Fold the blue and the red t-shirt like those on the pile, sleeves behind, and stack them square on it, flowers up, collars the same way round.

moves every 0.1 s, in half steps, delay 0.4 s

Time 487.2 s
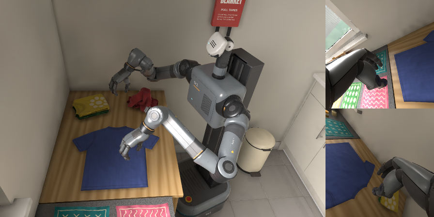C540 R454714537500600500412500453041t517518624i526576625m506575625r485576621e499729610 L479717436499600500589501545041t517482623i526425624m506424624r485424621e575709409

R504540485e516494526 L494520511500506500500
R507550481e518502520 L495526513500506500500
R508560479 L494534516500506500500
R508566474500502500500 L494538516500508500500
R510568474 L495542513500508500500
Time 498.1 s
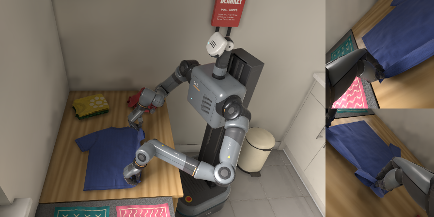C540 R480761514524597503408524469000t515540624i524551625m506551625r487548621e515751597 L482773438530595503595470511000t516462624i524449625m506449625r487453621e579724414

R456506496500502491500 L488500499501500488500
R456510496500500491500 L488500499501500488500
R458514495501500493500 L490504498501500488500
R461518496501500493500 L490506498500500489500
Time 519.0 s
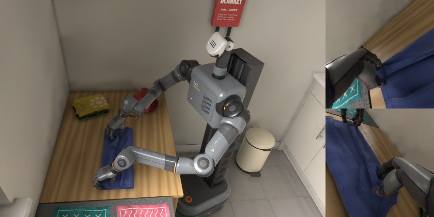C540 R450776511504600501418504442037t517520623i526573624m506574624r485573621e512746603 L446778434504600500599496512037t517480623i526427625m506426625r485426621e559724425

R539498500 L537498503
R540500501502500499500 L537500503
R540500501 L535500504
R533498500 L533500505
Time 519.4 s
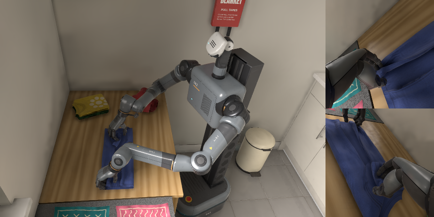C540 R455776511517599501420515442037t517520623i526573624m506574624r485573621e510746601 L451777435517599502598483512037t517480623i526427625m506426625r485426621e556721426

R528498503501498502500 L530496504
R523494503500500504500 L527492505500500504500
R521488502499500507500 L523486507501500506500
R519482502499500507500 L523482507501500506500
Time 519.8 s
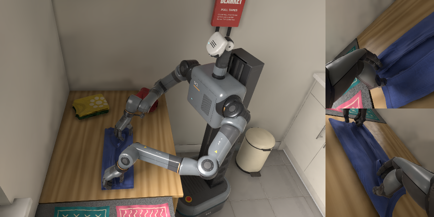C540 R464776511517598502420515443037t517520623i526573624m506574624r485573621e514747603 L458777436517599502598483512037t517480623i526427625m506426625r485426621e563722421

R516478501499500507500 L521474508499500507500
R513472500501500506500 L519468507499500507500
R513468500501500506500 L519464507499500507500e521488484
R510470502499500507500 L514466507500500504500e518486485
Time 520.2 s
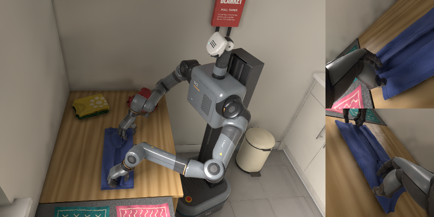C540 R469774512513599501419512442037t517520623i526573624m506574624r485573621e517748606 L464775437514599502598486512037t517480623i526427625m506426625r485426621e570724418

R505472502498500505500 L511466506500500504500
R503476501500500504500 L507472506500500504500
R502484499 L504482505
R501492497 L503492503
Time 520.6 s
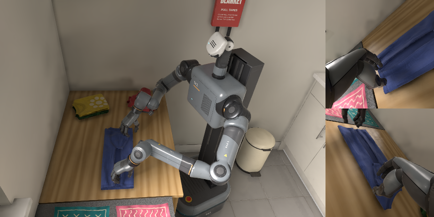C540 R472767512508600501419507442037t517520623i526573624m506574624r485573621e517747607 L468768438508600501599492512037t517480623i526427625m506426625r485426621e575722415

hold
L500500500
hold
B501500499
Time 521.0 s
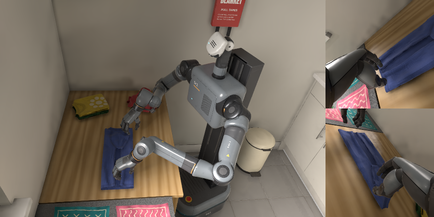C540 R472763512505600501418505442037t517520623i526573624m506574624r485573621e517747607 L469763439505600501599495512037t517480623i526427625m506426625r485426621e578721413

B510500499
B525500500
B539500500
B546500500
R495504498 B545500500
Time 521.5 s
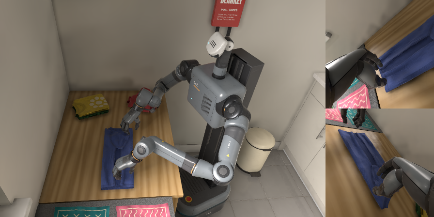C540 R472763512505600501418505442037t517520623i526573624m506574624r485573621e516747606 L469763439505600501599494512037t517480623i526427625m506426625r485426621e577721413

B537500500
B521500500
hold
hold
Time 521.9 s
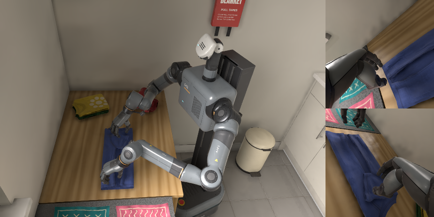C540 R456763504506600501418505442037t517520623i526573624m506574624r485573621e503747600 L453764431506600501599494512037t517480623i526427625m506426625r485426621e564721406

hold
hold
hold
hold
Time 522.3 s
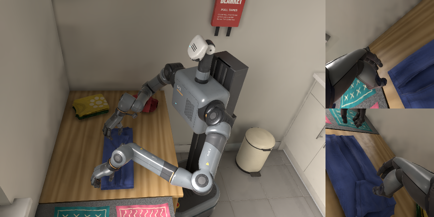C540 R450763500506600501418505442037t517520623i526573624m506574624r485573621e494747595 L447763428506600501599494512037t517480623i526427625m506426625r485426621e555721401

hold
hold
hold
hold
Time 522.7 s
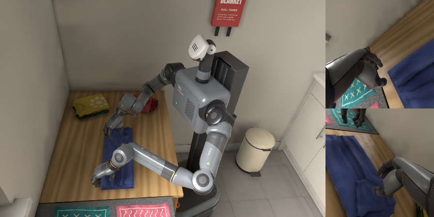C540 R450763501506600501418505442037t517520623i526573624m506574624r485573621e494747595 L447763428506600501599494512037t517480623i526427625m506426625r485426621e555721402

R495498504500498500500 L503498512500504500500
R491496509500494500500 L510494526500510500500
R484496514499490503500 L515492544501518502500
R478494519499486503500 L519490555501522502500
